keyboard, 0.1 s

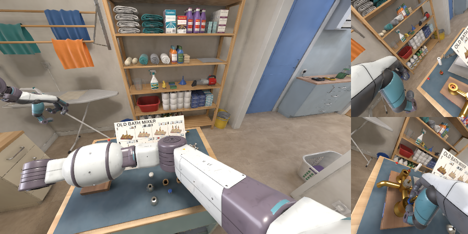R -437 600 316, -1 100 0, 24 1 97, 10, tips 25 36 133, 27 78 135, 9 55 79. L -619 368 494, 0 100 -1, -22 -1 -97, 24, tips 24 -28 133, 25 -89 135, 9 -54 92. Base. Camera 708, 0 59 81, 100 0 0

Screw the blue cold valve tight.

R> x10 thumb 1 1 -1 index 1 -1 -1
